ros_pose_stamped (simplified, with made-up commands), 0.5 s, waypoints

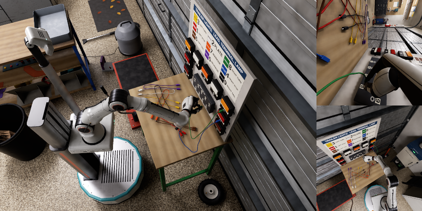R 811 149 146, 79 24 -57, -29 96 0, 0, tips 21 51 176, 23 79 178, 9 64 89, -15 62 79, -32 60 72. Base. Camera 557 -707 1564, -2 53 -85, 100 -5 -5
pose: {position: {x: 0.8113, y: 0.1494, z: 0.1464}, orientation: {x: -0.132, y: 0.876, z: 0.068, w: 0.459}}
gripper: {position: 0.0000}
thumb: {thumb_x: 0.0215, thumb_y: 0.0515, thumb_z: 0.1758}
index: {index_x: 0.0231, index_y: 0.0789, index_z: 0.1783}
middle: {middle_x: 0.0092, middle_y: 0.0644, middle_z: 0.0890}
ring: {ring_x: -0.0145, ring_y: 0.0617, ring_z: 0.0788}
little: {little_x: -0.0316, little_y: 0.0599, little_z: 0.0716}
base: {forward: 0.0000, left: 0.0000, turn_left: 0.000}

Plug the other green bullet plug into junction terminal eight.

pose: {position: {x: 0.8160, y: 0.1514, z: 0.1454}, orientation: {x: -0.133, y: 0.872, z: 0.066, w: 0.466}}
gripper: {position: 0.0001}
thumb: {thumb_x: 0.0253, thumb_y: 0.0635, thumb_z: 0.1722}
index: {index_x: 0.0248, index_y: 0.0653, index_z: 0.1732}
middle: {middle_x: 0.0092, middle_y: 0.0644, middle_z: 0.0880}
ring: {ring_x: -0.0147, ring_y: 0.0612, ring_z: 0.0793}
little: {little_x: -0.0310, little_y: 0.0597, little_z: 0.0719}
base: {forward: -0.0001, left: 0.0000, turn_left: 0.000}
